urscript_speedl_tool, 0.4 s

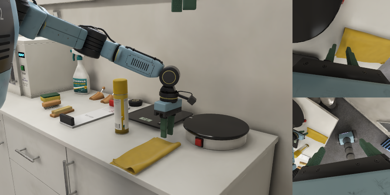R 65 -27 517, 0 100 0, 6 0 -100, 110. L 71 395 922, -5 100 -6, -60 -7 -79, 32. Camera 432, 0 27 96, 100 1 0

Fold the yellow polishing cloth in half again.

speedl(in_tool([0.000, 0.000, 0.000, 0.00, 0.00, 0.00]), a=5) # right
rq_move(0) # right
speedl(in_tool([0.000, -0.007, 0.014, 0.00, 0.00, -0.01]), a=5) # left
rq_move(181) # left
